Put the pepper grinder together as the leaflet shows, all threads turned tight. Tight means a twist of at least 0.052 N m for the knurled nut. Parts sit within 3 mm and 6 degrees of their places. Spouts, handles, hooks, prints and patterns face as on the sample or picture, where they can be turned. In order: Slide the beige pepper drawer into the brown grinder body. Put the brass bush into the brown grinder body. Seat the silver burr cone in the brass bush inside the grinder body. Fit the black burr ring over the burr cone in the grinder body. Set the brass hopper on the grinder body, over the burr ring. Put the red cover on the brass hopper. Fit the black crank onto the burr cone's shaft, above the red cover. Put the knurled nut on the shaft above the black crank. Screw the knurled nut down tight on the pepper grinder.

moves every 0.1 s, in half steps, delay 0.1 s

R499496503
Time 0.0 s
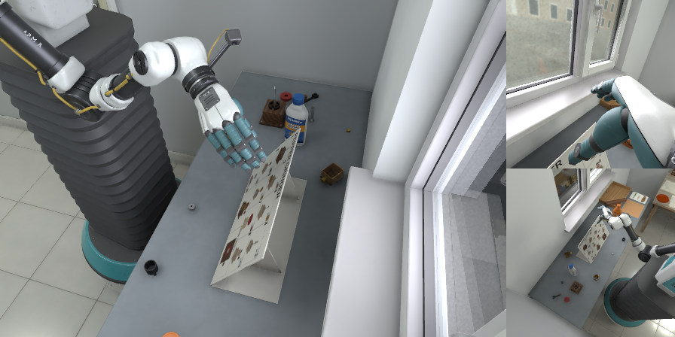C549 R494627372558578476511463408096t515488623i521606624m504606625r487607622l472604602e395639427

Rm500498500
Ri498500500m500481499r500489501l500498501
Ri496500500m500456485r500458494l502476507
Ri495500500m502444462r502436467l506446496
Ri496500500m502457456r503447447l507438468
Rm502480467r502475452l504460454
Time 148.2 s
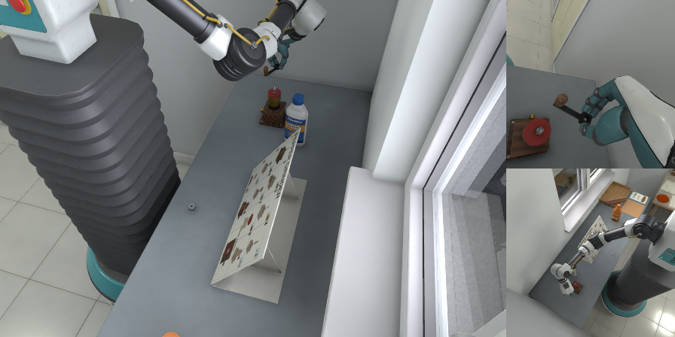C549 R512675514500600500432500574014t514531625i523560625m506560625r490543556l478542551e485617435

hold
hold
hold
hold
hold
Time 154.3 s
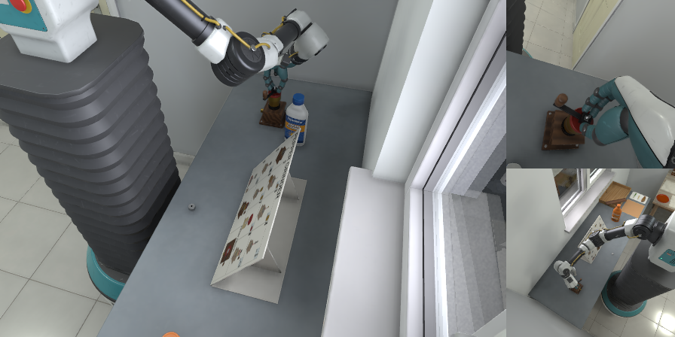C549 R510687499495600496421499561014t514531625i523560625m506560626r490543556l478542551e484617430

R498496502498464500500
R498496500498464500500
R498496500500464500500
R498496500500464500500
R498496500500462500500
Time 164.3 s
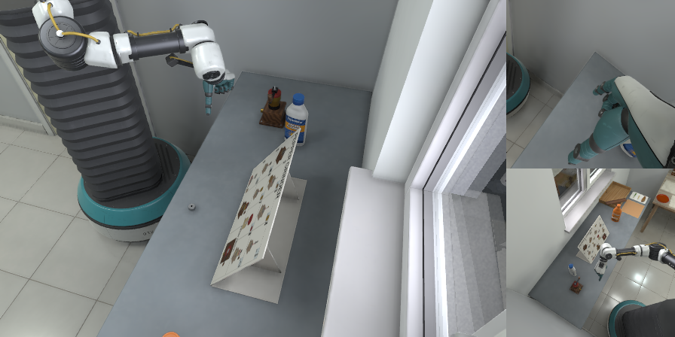C549 R463675469490600500520502598072t515488623i516605624m506543575r490540566l478539559e389609437

R497508492494524502500t500516501
R497510490491532502500t500513500i500487500
R498512488490536503500t499510500i499490500
R497512490490538503500t499513500i499489500
R497512490491540505500t500514500i500488500
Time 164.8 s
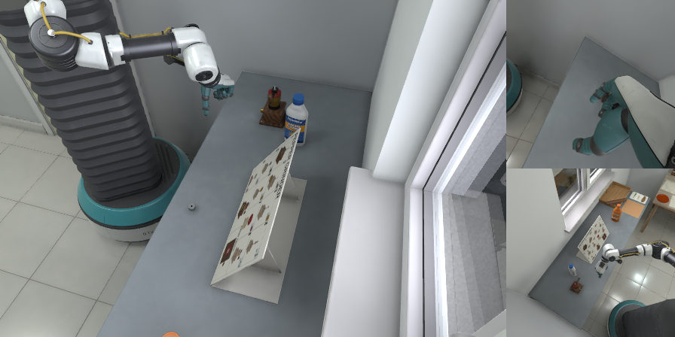C549 R462678466488599497542508591044t515506624i515586625m506543575r490540566l478539559e384608434

R497514487491540505500i500489500
R499514486491538505500t500509500i500494500
R497514487492538503500t500501500i500495500
R497514487494538505500t500502500
R498514484494538505500i500496499
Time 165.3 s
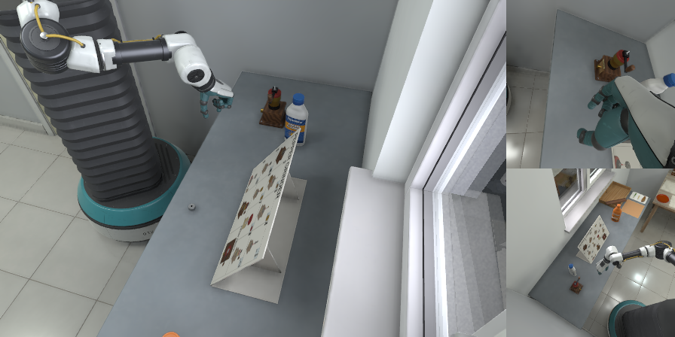C549 R462682462482598495570517570022t515521625i515573626m506543574r490540566l478539559e379609433

R498514484495540507500t501508498i501491498m500500498r500500499l501500499
R498514484495540507500t500503499i500497499m500500499r500499500l501500500
R498512481495538507500t500501500i500502501m499500500r500500501
R498512481495538507500i499505501m500500501r500500501l500500501
R498514481497540505500
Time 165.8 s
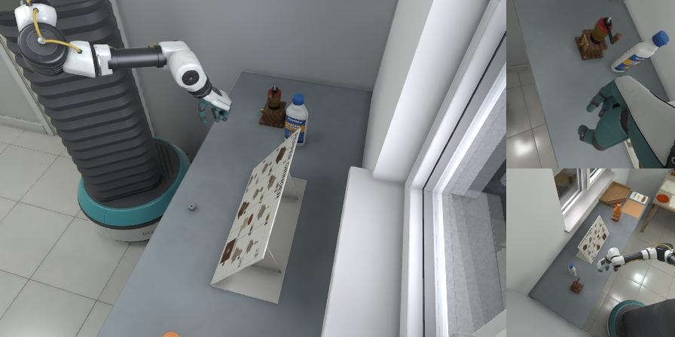C549 R461686458475597498588524540015t515525624i516567625m506543573r490540566l479539559e376612435

R498514481498540504500
R497514480497538502500
R495514478497538502500
R497514477498540504500
R498512476498540504500
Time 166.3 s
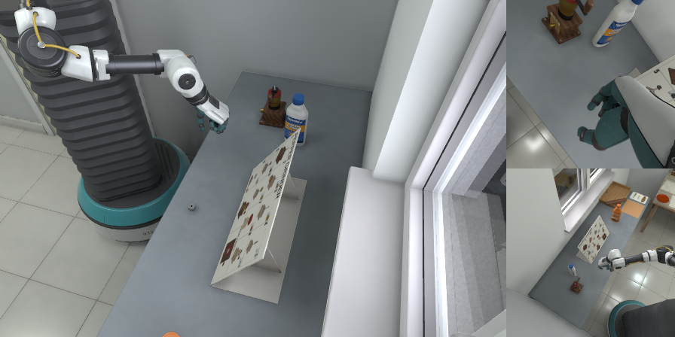C549 R460690453472596505596527510018t515523624i515570625m507543574r490540566l479539560e374614437

R497512477498540501500
R496512475497540500500
R496514473497540500500
R496512473499540498500
R496512473498538497500
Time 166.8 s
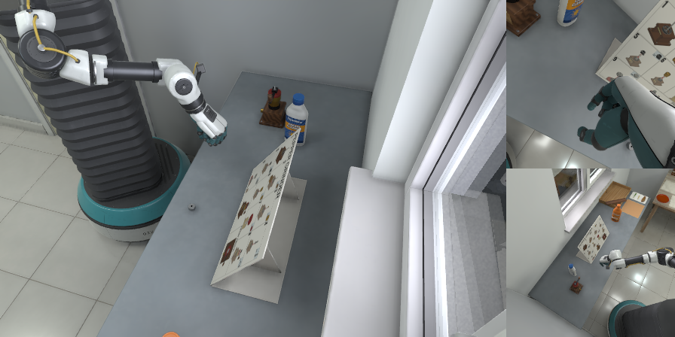C549 R459695445474596514591529472018t515523624i515570625m507543574r490540566l479539560e372617438

R495512471496540498500
R496512470496540498500
R496512470495540497500
R495510468493538495500
R492510468495538497500
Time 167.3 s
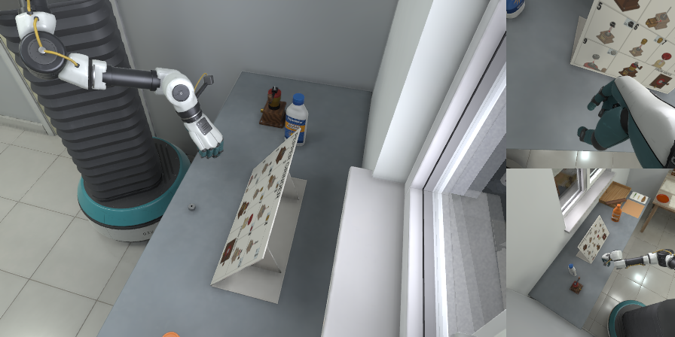C549 R459699437483596520576526440018t515523624i515570625m507543574r490540566l479539560e371619440

R491508466496538495500
R491508466495540494500
R488508466495540494500
R488506466495540494500
R484504464495538494500
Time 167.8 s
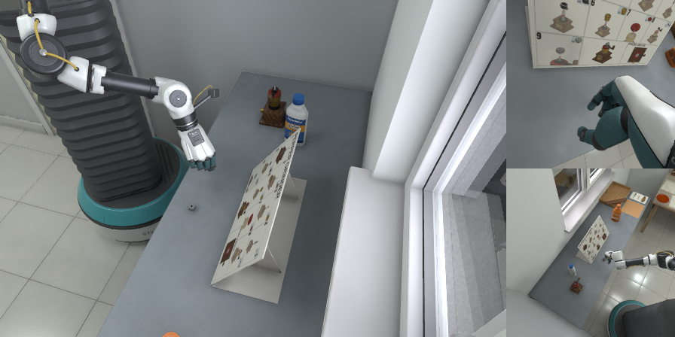C549 R457702428495598520551520417018t515523624i515570625m507543574r490540566l479539560e370620442

R481502464494538492500
R479500461493538491500
R476498460493538491500
R474494457491536489500
R471494457490536487500
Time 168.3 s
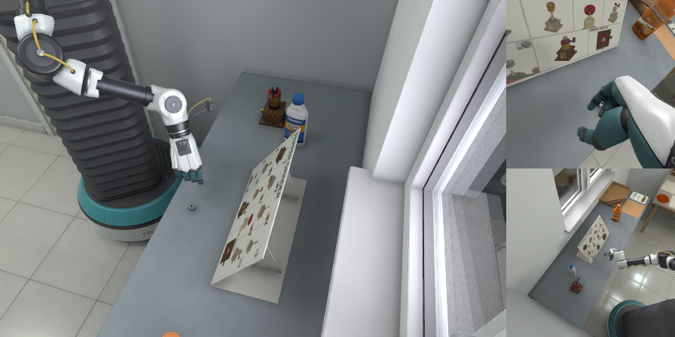C549 R453703417508599515521513403018t515523624i515570625m507543574r490540566l479539560e368620441

R469492455490536487500
R468492457490536487500
R471496457488534489500
R474502462488530489500
R486516476492520493500
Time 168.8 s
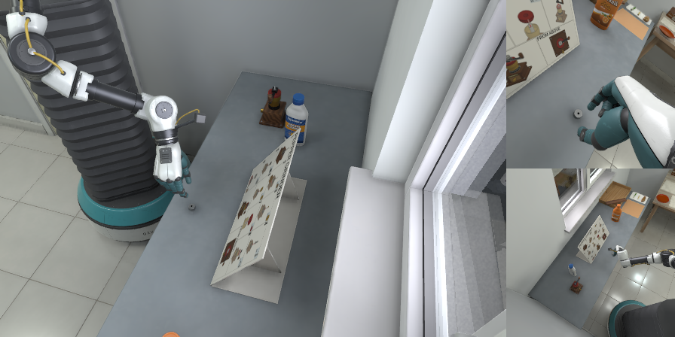C549 R446702406521598503493504400018t515523624i515570625m507543574r490540566l479539560e365618439

R496524488495512497500
R500518497
R503506500
hold
hold
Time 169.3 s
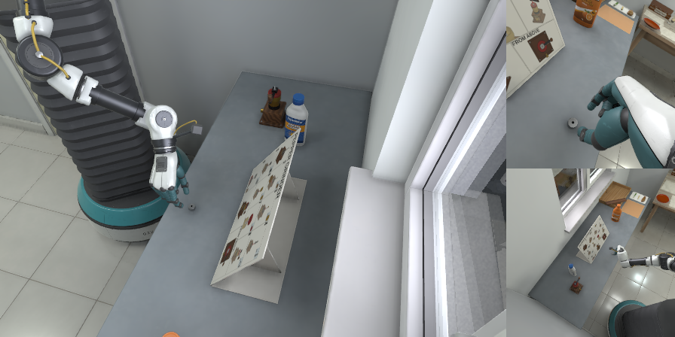C549 R443707400525597494479500402018t515523624i515570625m507543574r490540566l479539560e366622443

hold
R504512502
R510526503
R512534503
R512534503
